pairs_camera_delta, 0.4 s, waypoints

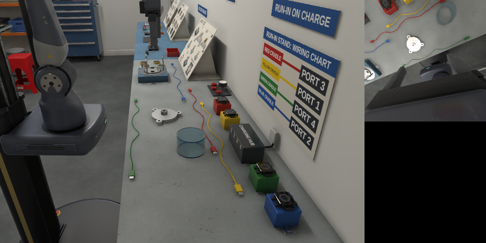R -86 -274 922, 0 88 47, -2 47 -88, 110. Base. Camera 1379, 0 -88 -47

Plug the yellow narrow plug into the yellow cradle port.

position x=+1 y=+0 z=+0 | base forward=+56 left=-75 turn_left=+6.4
